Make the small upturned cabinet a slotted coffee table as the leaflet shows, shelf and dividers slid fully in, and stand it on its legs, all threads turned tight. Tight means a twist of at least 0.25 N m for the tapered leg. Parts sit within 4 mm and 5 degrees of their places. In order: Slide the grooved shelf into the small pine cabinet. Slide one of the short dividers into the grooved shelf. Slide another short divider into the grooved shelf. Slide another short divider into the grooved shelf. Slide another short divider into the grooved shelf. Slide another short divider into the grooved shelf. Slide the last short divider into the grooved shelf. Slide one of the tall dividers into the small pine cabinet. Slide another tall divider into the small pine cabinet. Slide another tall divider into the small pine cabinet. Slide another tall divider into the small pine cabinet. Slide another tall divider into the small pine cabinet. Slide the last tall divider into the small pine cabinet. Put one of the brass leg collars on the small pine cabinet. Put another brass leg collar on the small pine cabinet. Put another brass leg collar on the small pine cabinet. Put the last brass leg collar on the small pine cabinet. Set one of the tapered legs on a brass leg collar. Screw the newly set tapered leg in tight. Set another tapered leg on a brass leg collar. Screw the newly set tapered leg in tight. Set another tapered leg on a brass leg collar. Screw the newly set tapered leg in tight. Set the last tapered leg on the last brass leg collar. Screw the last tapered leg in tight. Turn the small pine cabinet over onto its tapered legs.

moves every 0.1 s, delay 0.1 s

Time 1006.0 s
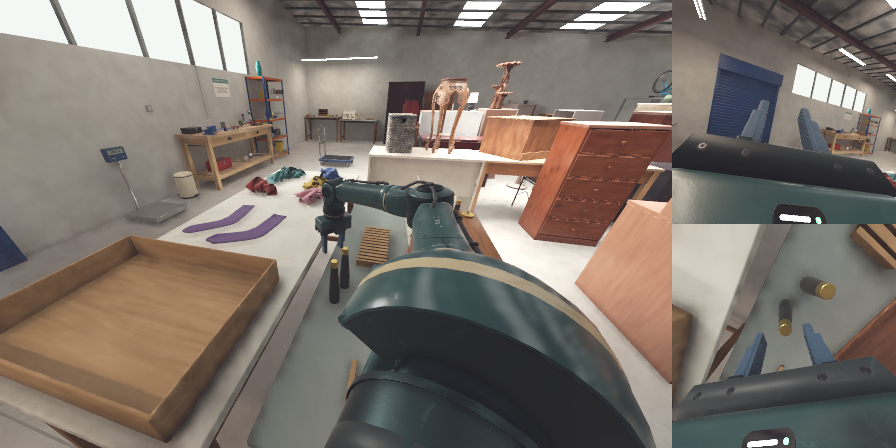C529 R500615412498600502587501549052e547548353 L361497232428454551558500581042e405550134 E440529

R502503500
hold
hold
R498509497499500500500
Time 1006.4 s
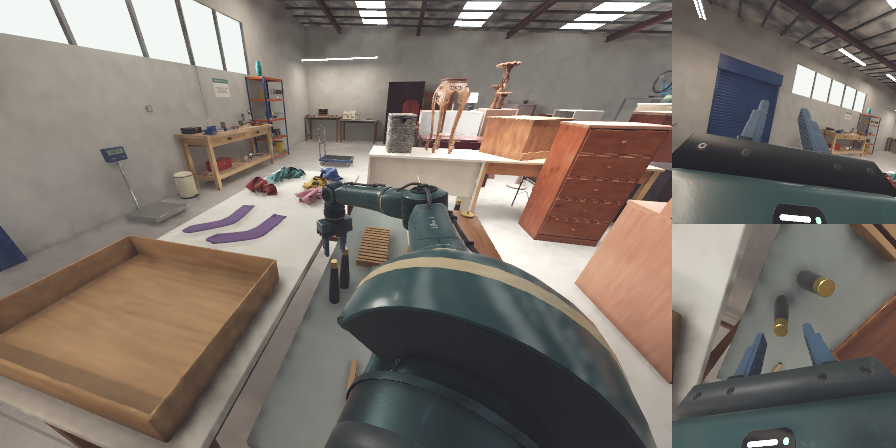C529 R501616412500600500587500548052e546548353 L361497232428454551558500581042e405550134 E440529

R497520494
R498528495499500499500
R499530498e492505501
R500530499e489505503
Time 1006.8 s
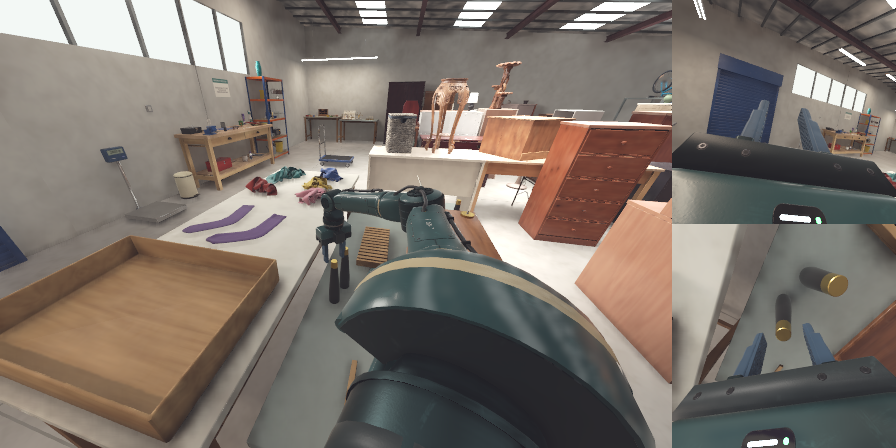C529 R500625410501600499588500548052e543550354 L361497232428454551558500581042e405550134 E440529

R500525500
R500520500
R500514500
R500507500
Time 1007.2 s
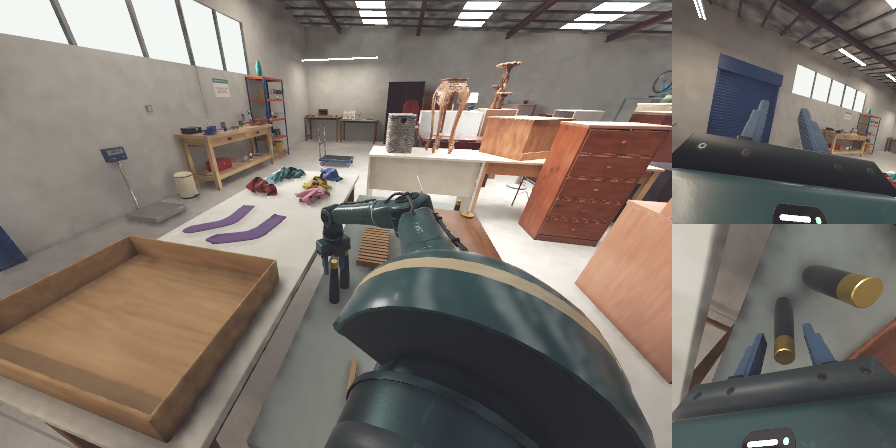C529 R500636410501600499588500548052e540553354 L361497232428454551558500581042e405550134 E440529

hold
hold
R501500500500500500460
R501500500500500500460
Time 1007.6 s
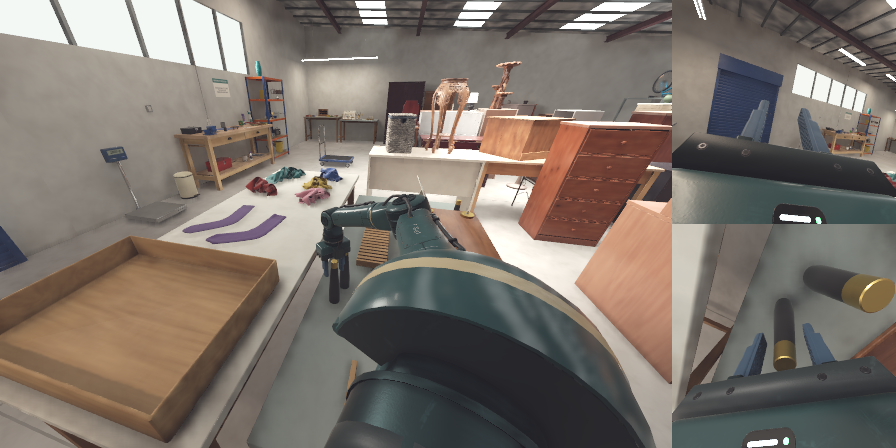C529 R500637410501600499587500548046e540553354 L361497232428454551558500581042e405550134 E440529

R500500500500500500460
R500500500500500500463
hold
hold
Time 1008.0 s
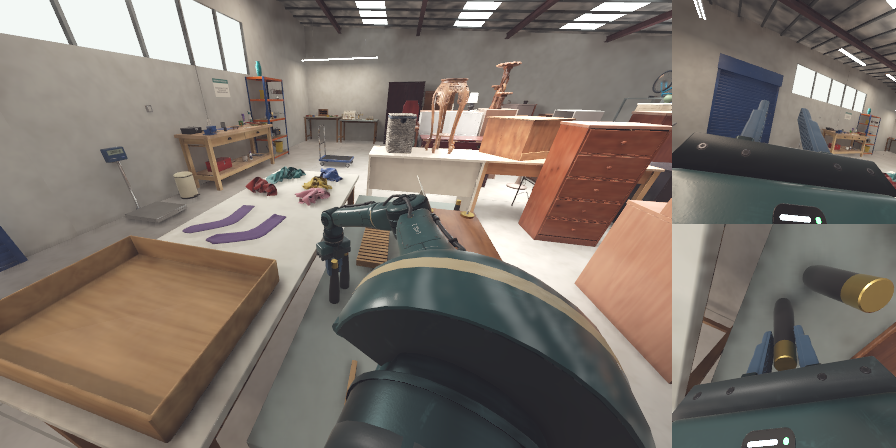C529 R500637410501600499587500548028e540553354 L361497232428454551558500581042e405550134 E440529

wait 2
R500489500
R499477498
R496470491
R493470482
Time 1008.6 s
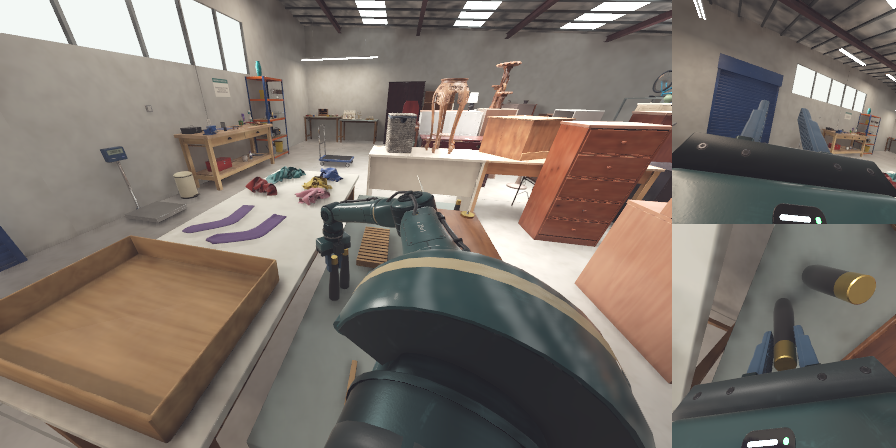C529 R499629408501600499587500549028e544550354 L361497232428454551558500581042e405550134 E440529

R488473471
R484477461
R482478457
R482478456
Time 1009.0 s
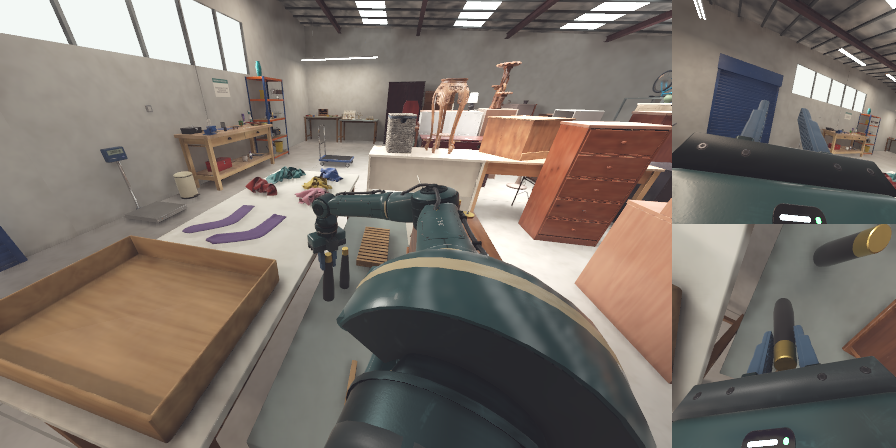C529 R493618393501600499587500548028e552547351 L361497232428454551558500581042e405550134 E440529

R482479458
R484481461
R488486471500500500500
R492490480
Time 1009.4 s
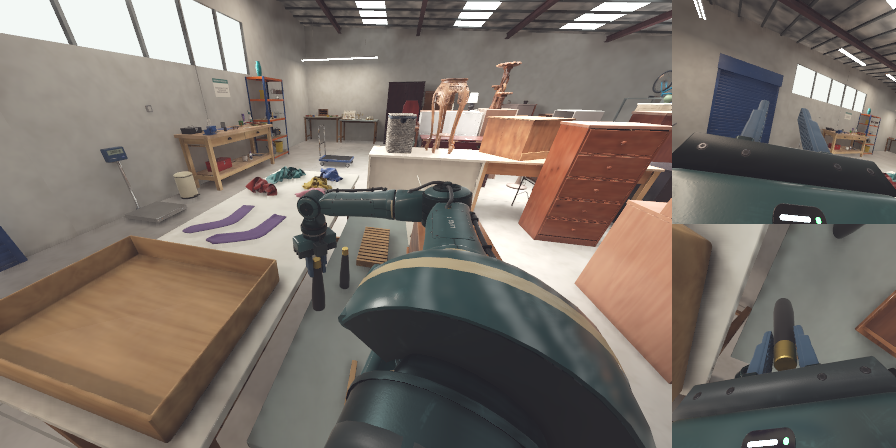C529 R486610377501600499587500548028e555546350 L361497232428454551558500581042e405550134 E440529

R495495490
hold
hold
R500500500
R500499500
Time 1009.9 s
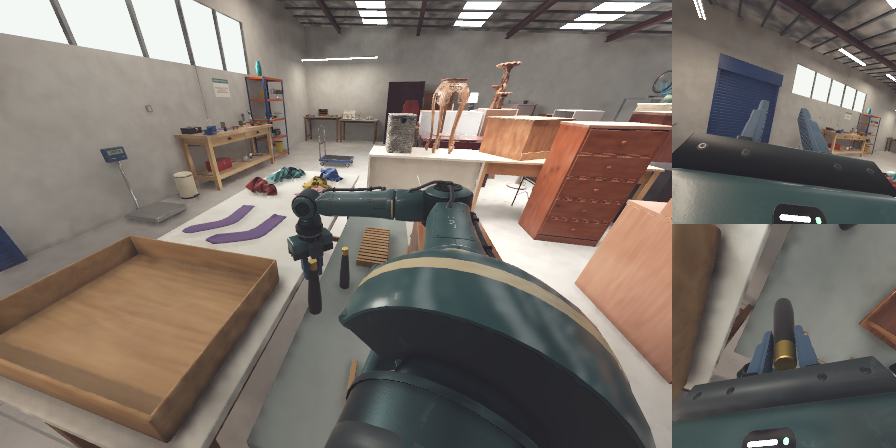C529 R485609374501600499587500548028e555546350 L361497232428454551558500581042e405550134 E440529

R500495500e500495500 L500496500e500496500
R500488500e500488500 L500488500e500489500
R500481500e500480500 L500481500e500481500
R500476500e500477500 L500476500e500477500
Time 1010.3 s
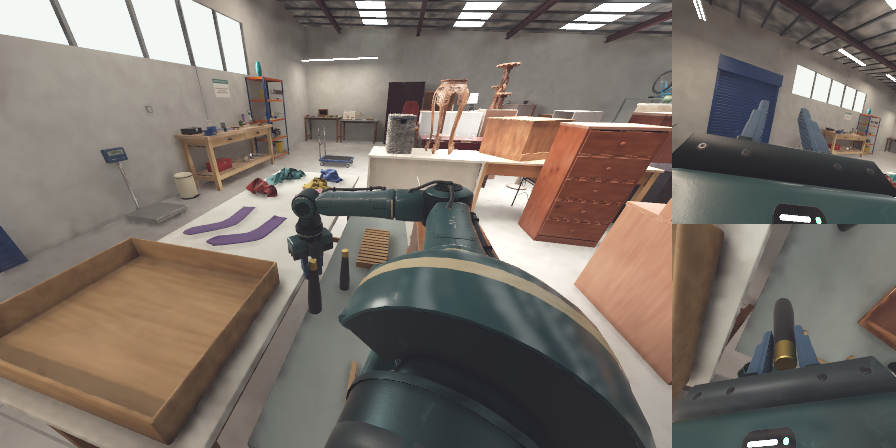C529 R485609374501600499587500548028e555546350 L361497232428454551558500581042e405550134 E440529

R500471500e500476500 L500472500e499475501
R501473500e501476500 L500473500e499476501
R500475500e500477500 L500475499e500477500
R500479499e500479500 L500479499e500478499
